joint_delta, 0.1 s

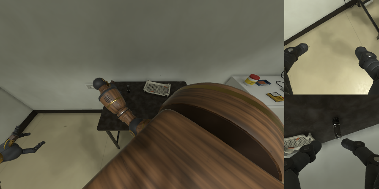R joints 30 -6 84 -38 -98 -25, 653 -319 199, 22 -54 -81, 95 30 6, 32, tips 0 -26 145, 23 100 131, 0 24 147, -23 100 131. L joints 22 18 88 50 -75 12, 679 243 195, 52 -51 -68, -85 -32 -42, 76, tips 0 48 145, 23 -102 130, 0 -46 147, -23 -102 130. Torso joints 793. Camera 106 -56 781, 47 -48 -74, -71 -70 0

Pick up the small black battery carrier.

R515494489533479466501t500500501i500503497m500500500r500503497 L500500500500500500501t500500500i500501500m500500500r500501500
